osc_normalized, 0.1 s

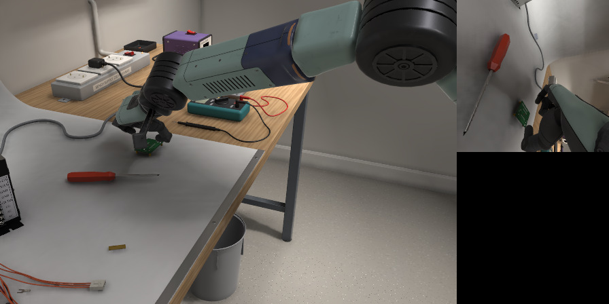R 594 501 38, 43 -39 -82, 71 70 3, 31, tips 16 15 108, 16 78 108, 6 43 74, -10 40 66, -21 39 60. Camera -218 692 448, 80 -37 -48, -42 -91 2

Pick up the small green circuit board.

[0.000, 0.008, -0.050, -0.005, 0.005, -0.007, 0.36, 0.000, 0.000, 0.000, 0.000, 0.000, 0.000, 0.000, 0.000, 0.000, 0.000, 0.000, 0.000, 0.000, 0.000, 0.000]
